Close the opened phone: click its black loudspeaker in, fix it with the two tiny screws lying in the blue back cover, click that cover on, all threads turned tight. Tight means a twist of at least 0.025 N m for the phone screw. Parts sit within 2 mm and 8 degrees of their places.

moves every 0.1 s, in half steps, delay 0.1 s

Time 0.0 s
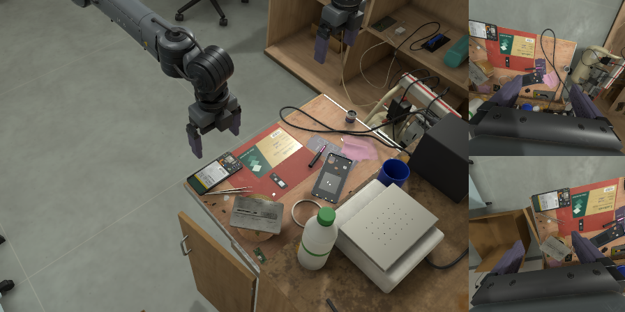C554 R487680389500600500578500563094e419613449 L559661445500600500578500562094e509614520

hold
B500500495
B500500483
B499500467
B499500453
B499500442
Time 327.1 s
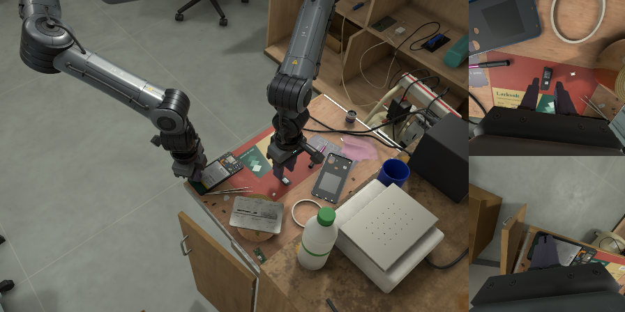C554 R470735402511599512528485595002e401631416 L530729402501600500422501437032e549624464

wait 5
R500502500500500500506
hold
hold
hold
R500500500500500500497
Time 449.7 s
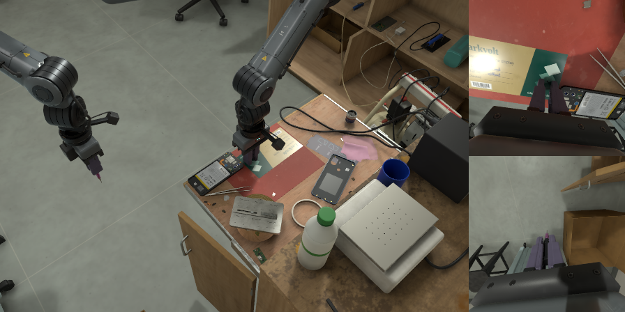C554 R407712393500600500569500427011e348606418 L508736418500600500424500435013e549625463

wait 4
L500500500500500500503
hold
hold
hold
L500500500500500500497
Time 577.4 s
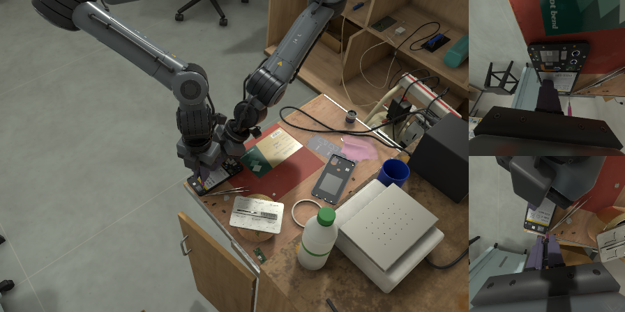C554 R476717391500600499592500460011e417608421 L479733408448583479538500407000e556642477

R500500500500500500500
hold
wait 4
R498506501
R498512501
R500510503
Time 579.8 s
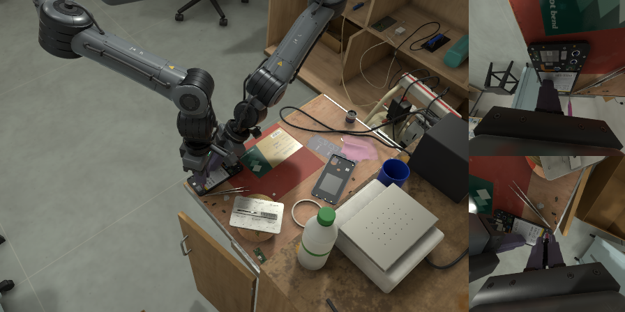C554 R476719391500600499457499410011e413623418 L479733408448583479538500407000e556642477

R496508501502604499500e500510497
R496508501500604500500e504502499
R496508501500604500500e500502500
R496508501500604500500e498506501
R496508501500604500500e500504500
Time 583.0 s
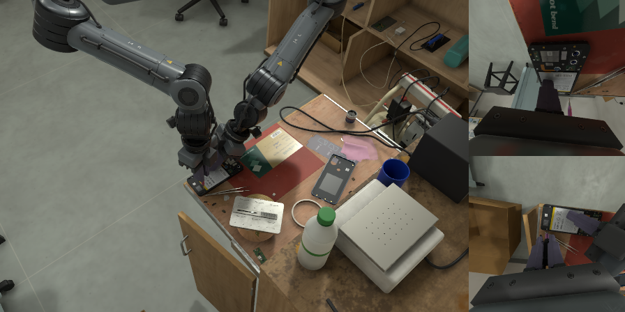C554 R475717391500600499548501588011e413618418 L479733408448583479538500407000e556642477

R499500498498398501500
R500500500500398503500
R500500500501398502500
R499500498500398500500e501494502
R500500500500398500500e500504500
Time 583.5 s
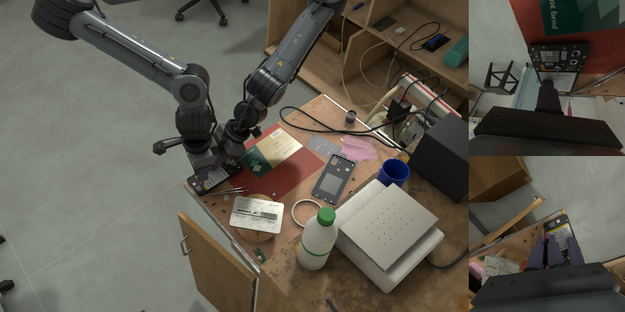C554 R475717390500600499453500588011e415612419 L479733408448583479538500407000e556642477

R500502500501398502500e504502502
R503500500500398500500e505500503
R503500500500398500500e500500500
R500500500498398501500e500500500
R501500502498398501500e500500500
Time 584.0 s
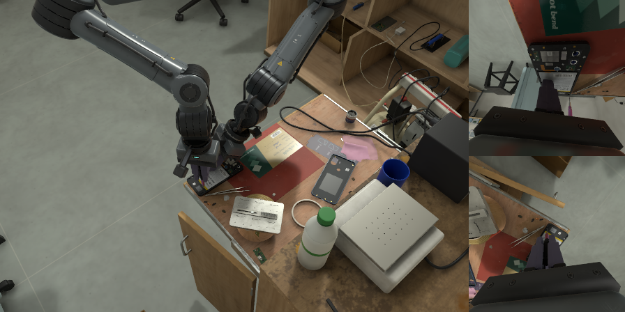C554 R476717390500600499400500509011e415612419 L479733408448583479538500407000e556642477

R501500502501398502500e504502502
R501502502501398502500e499502498
R501502502500398500500e500502500
R498500501500398500500e501496502
R498498501500398500500e501496502
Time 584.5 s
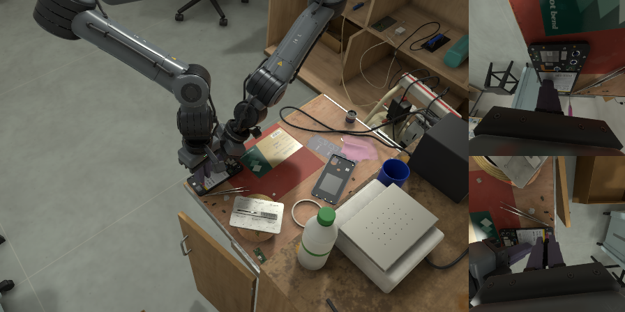C554 R476717390500600499437499422011e416613419 L479733408448583479538500407000e556642477

R500500503500398500500e500504500
R498502504500398503500e500500500
R500502503500398503500e499502498
R500500503501398502500e500498500
R498500501501398502500e500498500
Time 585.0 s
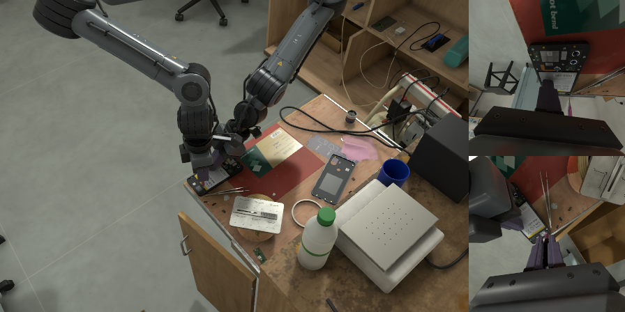C554 R476717391500600499530499405011e416613419 L479733408448583479538500407000e556642477

R498500501500398500500
R498500501500406500500
R498500501500442500500
R498500501500480500500
hold
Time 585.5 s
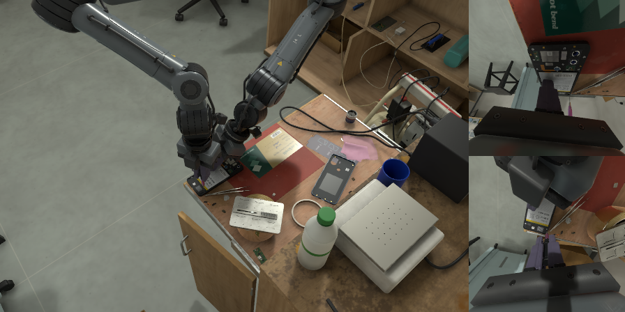C554 R476717391500600499591500459011e417609420 L479733408448583479538500407000e556642477

hold
hold
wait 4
R498506501
R498512501
R500512500
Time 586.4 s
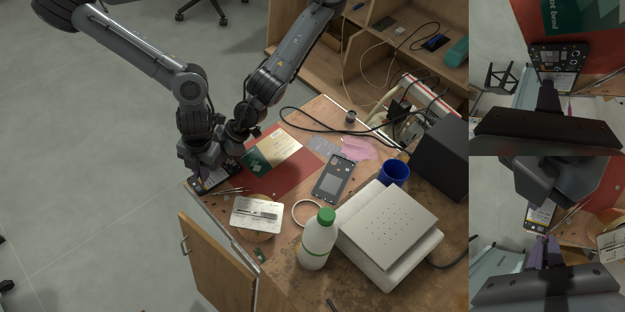C554 R476718391500600499592499460011e416609420 L479733408448583479538500407000e556642477

R500508500
R500506503
R498506504
R498508504
R497508503501506502500
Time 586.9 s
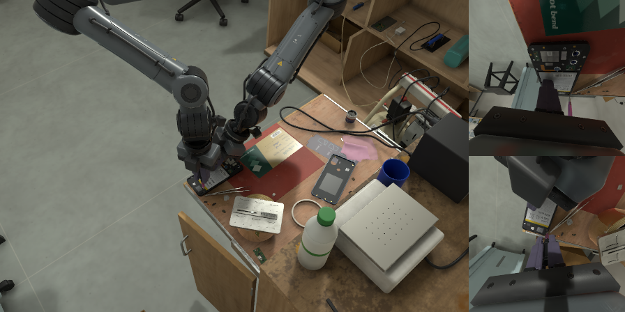C554 R476719391500600498592499460011e417610420 L479733408448583479538500407000e556642477

R498510504503544500500
R498510504502584499500
R498510504502600499500
R497510503502602499500
R497510503502602499500
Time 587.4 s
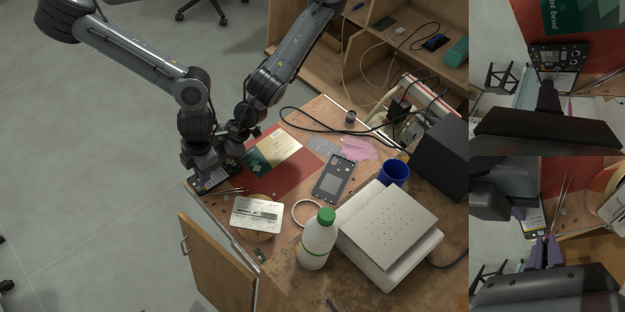C554 R476719391500600499551499414011e415615419 L479733408448583479537500407000e556642477

R497510503502604499500
R497510503502604499500
R497510503500604497500
R497510503500604497500
R498510501502604499500e496522501
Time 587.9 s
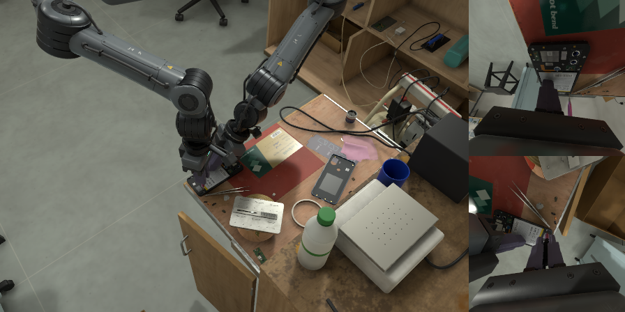C554 R476719390500600498456499410011e412622417 L479733408448583479538500407000e556642477

R498510501502604499500e497514503
R497510503500604497500e496508495
R497510503500604497500e497500497
R497510503502604499500e500506500
R497510503502604499500e497508500
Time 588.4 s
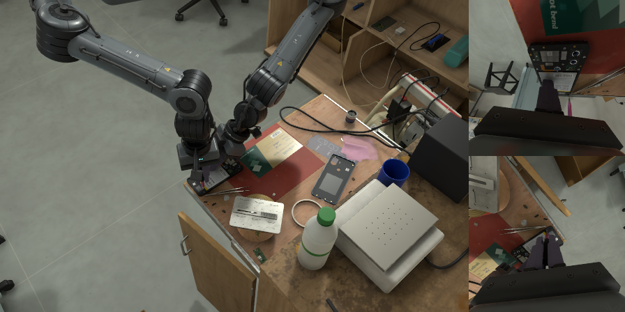C554 R476719390501600499401500487011e411625417 L479733408448583479538500407000e556642477

R497510503500604497500e497502497
R497510503499604498500e499504498
R497510503500604500500e503508500
R497510503502604499500e500502500
R495510504500604497500e497504497
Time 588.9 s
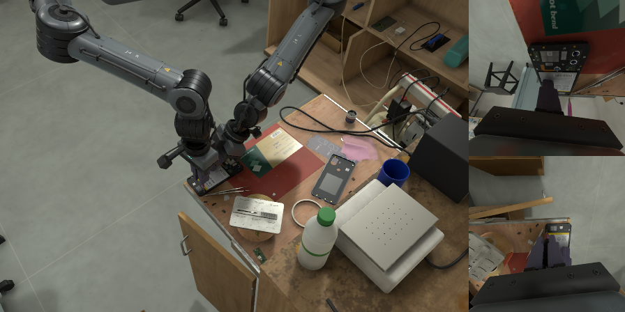C554 R475719390500600499435501576011e411625417 L479733408448583479538500407000e556642477

R497510505500604500500e497508503
R498510504500604500500e504504502
R498510504502602499500e503500500
R498510504502604499500e501506502
R498510504502604499500e498508501
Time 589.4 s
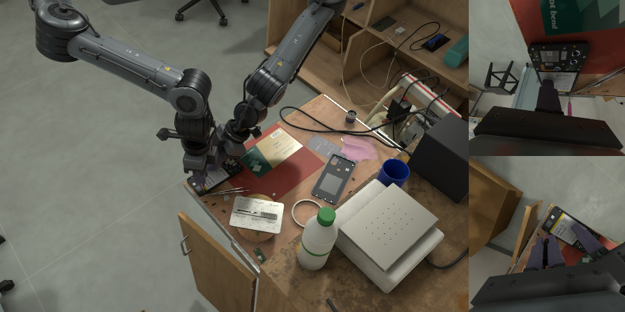C554 R475719391500600499527501596011e411624417 L479733408448583479538500407000e556642477

R498510504500604500500e501504502
R498510504500604500500e500506500 Le499498498
R498510504499596498500e497516500
R497510503502560499500
R497510503502522499500
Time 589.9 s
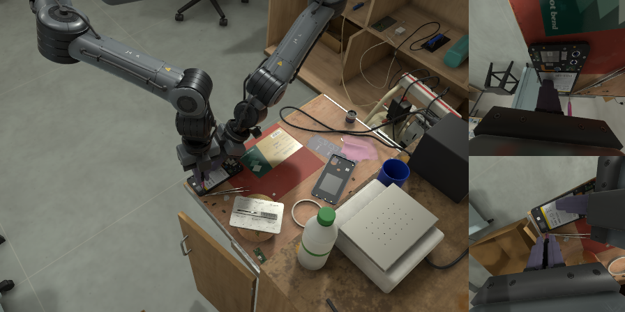C554 R476719391500600498593501536011e411625417 L479733408448583479537500407000e556642476

R497510503500504500500
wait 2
R498504501
R498498501
R498490501
R500486500500492500500
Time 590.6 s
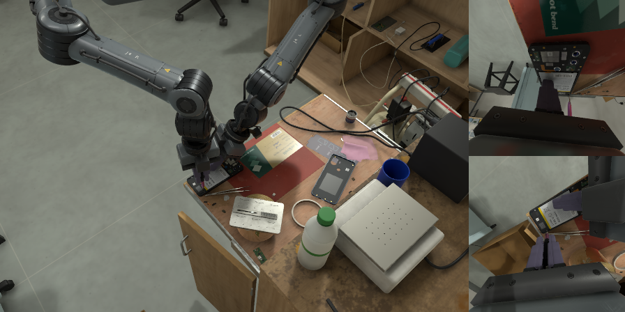C554 R475719391500600499595501532011e411626417 L479733408448583479537500407000e556642476

R500490500500456500500
R498498501501418502500
R499500498500402503500e510472502
R499500498498398501500
R497500500500396500500
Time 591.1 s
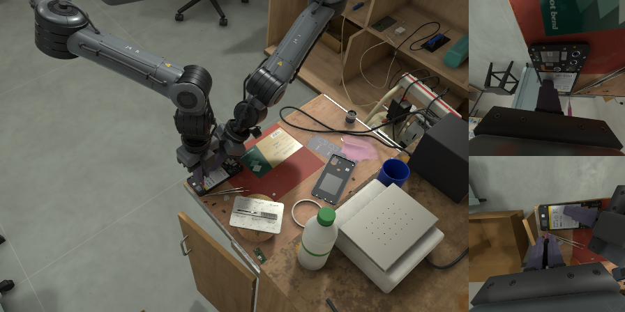C554 R476717391500600499565501576011e412621417 L479733408448583479537500407000e557642476

R499500498500398500500
R500500497498398501500e511466507
R499500498498398501500
R500500500500398503500
R500502500500398503500e505488503
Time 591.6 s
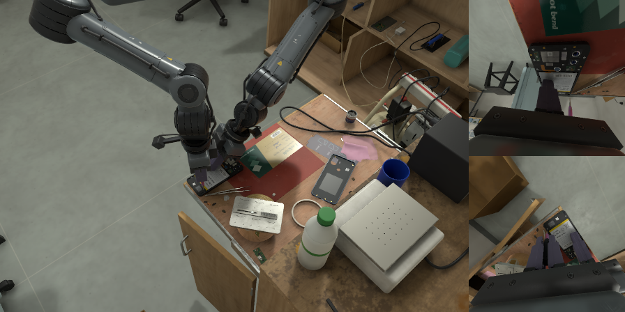C554 R475717390501600498472502596011e413613418 L479733408448583479538500407000e556642476

R502500499500398500500e500496500
R499500498500398500500e500502500
R500500500498398501500e500502500
R501500502498398501500e500500500
R501500502500396503500e504502502
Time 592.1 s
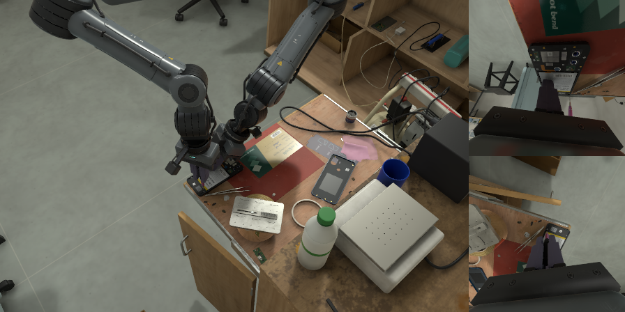C554 R476717390501600499404501530011e414612419 L479733408448583479538500407000e556642476

R501500502500396503500e504502502
R501502502500398500500e500502500
R501502502500398500500e500500500
R498500501500398500500e500502500
R500500503500396503500e504502502
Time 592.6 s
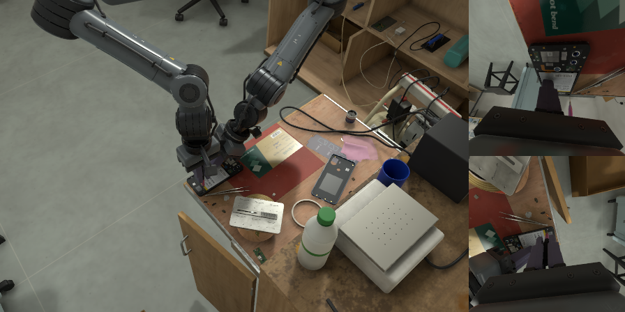C554 R476717390501600499423500436011e415612419 L479733408448583479538500407000e556642476

R500502503500396503500e504502502
R500500503500398500500e501498502
R498500501500398500500e496496498
R498500501498398501500e500500500
R500500503500398503500e499502498
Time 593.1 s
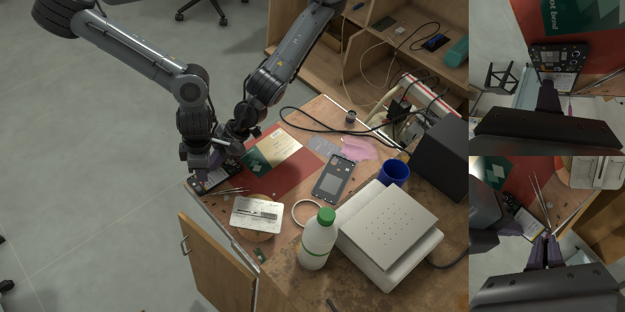C554 R476717391500600499512499401011e415612419 L479733408448583479538500407000e556642476

R498500504501396502500e500500500
R498500501501396502500
R498500501498404501500
R498500501500442500500
hold
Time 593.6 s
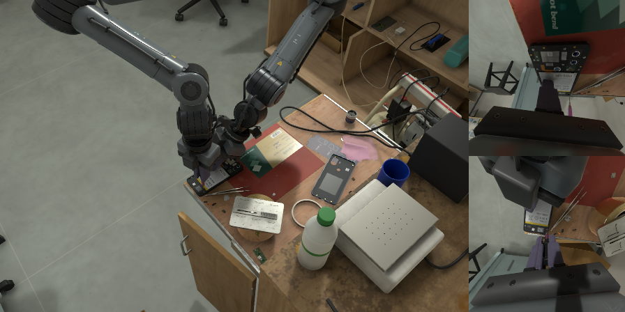C554 R476717391500600499589499454011e417609420 L479733408448583479538500407000e556642476

R500500500500498500500
hold
hold
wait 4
R499506498
R499510498
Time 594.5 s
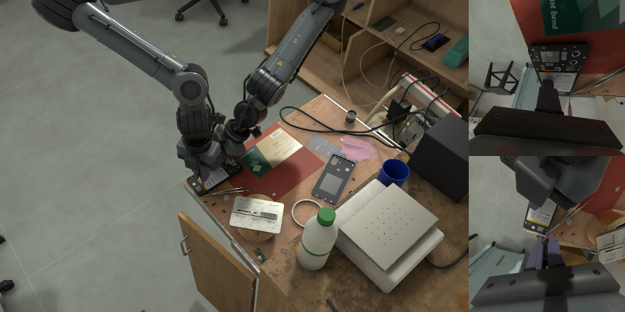C554 R476717391500600499592500461011e417609421 L479733408448583479538500407000e556642476

R498510501
R498508501
R498506501
R498506501
R497506503
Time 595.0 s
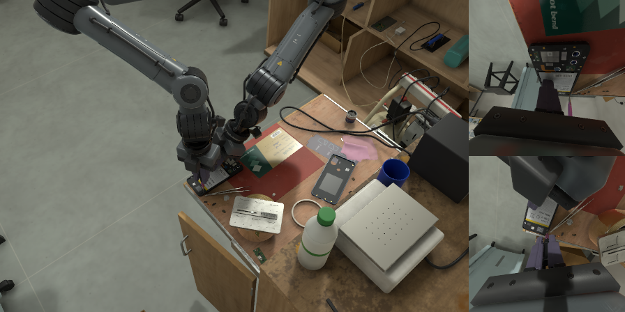C554 R476719391500600499592500461011e417610421 L479733408448583479538500407000e556642476

R497508503
R497512505
R497514505500506500500
R497514505500542500500
R498514504500580500500
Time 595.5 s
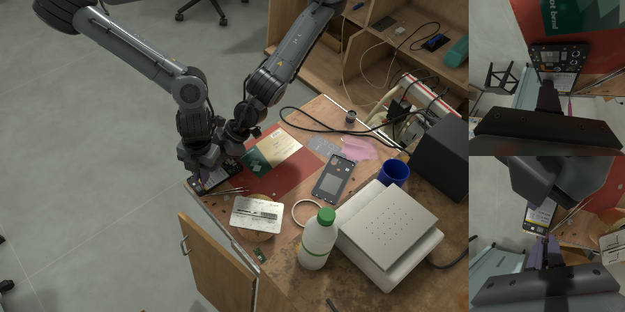C554 R476719391500600499590499456011e417610420 L479733408448583479537500407000e556642476

R497514503502596499500
R497514503502600499500
R497514503502600499500
R497514503502600499500
R497514503502600499500
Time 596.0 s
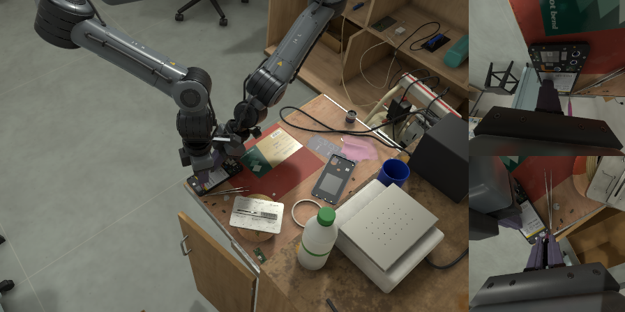C554 R476719390500600499520499402011e414617418 L479733408448583479537500407000e556642476

R497514503500600500500
R495514504500600500500
R494514502500602497500
R494514502502602499500e492520499
R494514502502600499500e502508499
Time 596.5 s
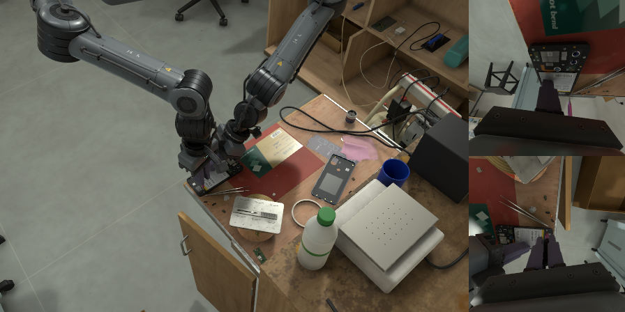C554 R476719390501600499431500427011e412625417 L479733408448583479537500407000e556642476

R495514504500600500500e501508502 Le501502502
R495514504500600500500e500508500
R495514504500600500500e500506500
R495514504500600500500e501504502
R495514504500600500500e503506500
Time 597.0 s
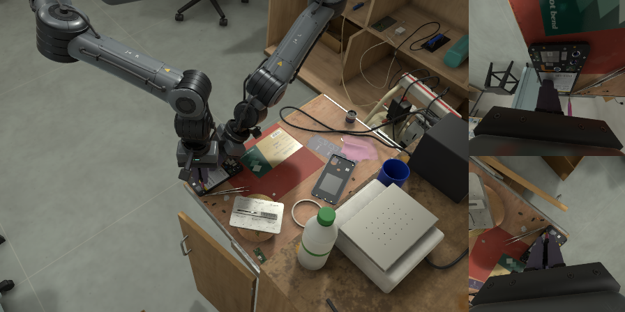C554 R475719390501600499401501514011e411625417 L479733408448583479537500407000e556642476

R495514504500600500500e498512501
R494514505502600499500e497510497
R494514505502600499500e499500498
R495514504500600500500e501504502
R497514505500600500500e498510501
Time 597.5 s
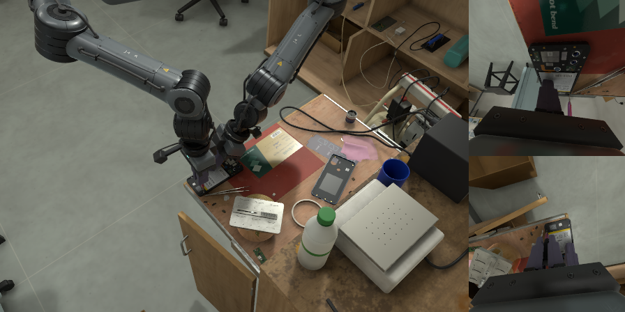C554 R475719390501600499453501589011e411624417 L479733408448583479537500407000e556642476

R495514507500602500500e500508500
R495514507502602499500e502508499
R497514505502600499500e498508501
R497514505503594500500e503508503
R497514505501558502500e505506503
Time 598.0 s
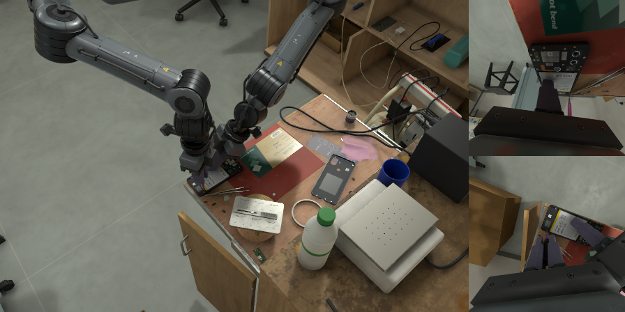C554 R475719391501600499545501589011e410625417 L479733408448583479537500407000e556641476

hold
R495514504500504500500
hold
hold
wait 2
R497514505501534502500e505506503
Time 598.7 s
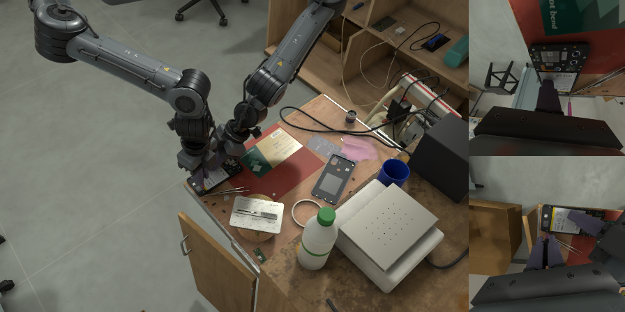C554 R475719391501600499559501581011e410624417 L479733408448583479537500407000e556642476

R497514505501568502500e505512503
R497514505500578500500e498516501
R497514505502574499500
R495514504502546499500
R495514504501516502500
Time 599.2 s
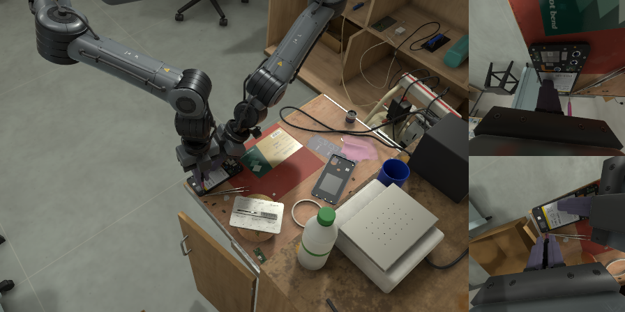C554 R475719391500600498592500539011e410626417 L479733408448583479537500407000e556642476

hold
hold
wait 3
R497508503
R498500501
R498492501
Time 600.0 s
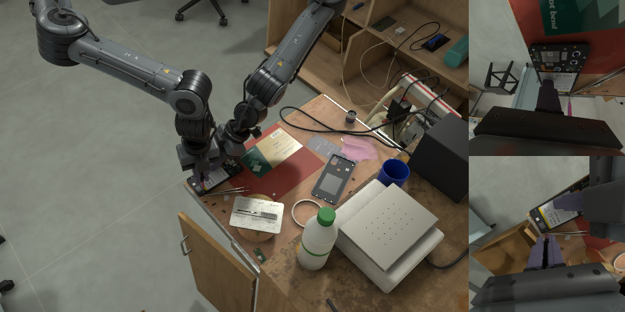C554 R475719391500600499594500533011e411627417 L479733408448583479537500407000e556642476

R500484500500494500500
R500488500500458500500e503466500
R497498500500418500500e504458499
R497500500500402500500
R498500501501400502500
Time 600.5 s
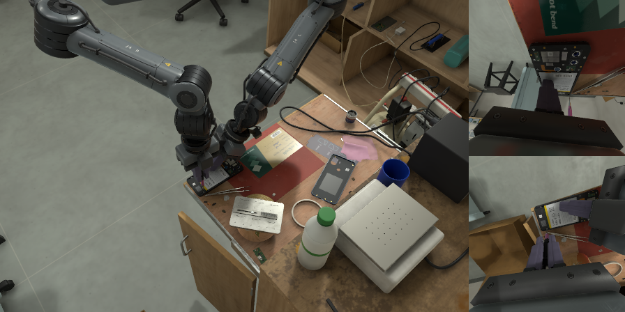C554 R475717391500600499579501562011e411621417 L479733408448583478538499407000e556642476

R500500500500400503500
R500500500498398501500
R499500498500398500500
R499502498500400500500
R500500500500400500500
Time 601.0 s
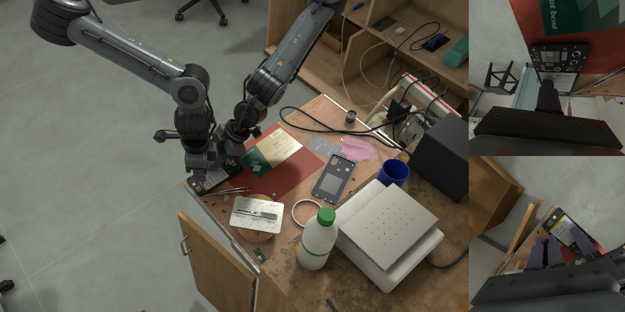C554 R475717390500600499493501600011e413615418 L479733408448583478538499407000e556642476

R500500500500400503500e505490503
R502500499498400501500e505498503
R501502502500398500500e500504500
R500502500501398502500e499502498
R500502500500400503500e504500502
